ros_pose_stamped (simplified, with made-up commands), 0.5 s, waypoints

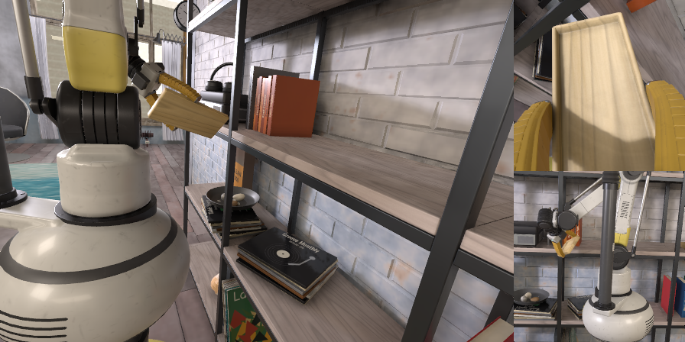R 324 -50 503, 5 -79 -61, -21 -61 77, 96. Camera -421 -318 572, 96 6 -28, 9 -99 10
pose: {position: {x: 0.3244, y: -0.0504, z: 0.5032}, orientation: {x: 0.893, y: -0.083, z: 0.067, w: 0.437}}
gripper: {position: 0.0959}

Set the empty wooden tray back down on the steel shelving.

pose: {position: {x: 0.2895, y: -0.1464, z: 0.5482}, orientation: {x: 0.829, y: -0.336, z: 0.096, w: 0.437}}
gripper: {position: 0.0861}
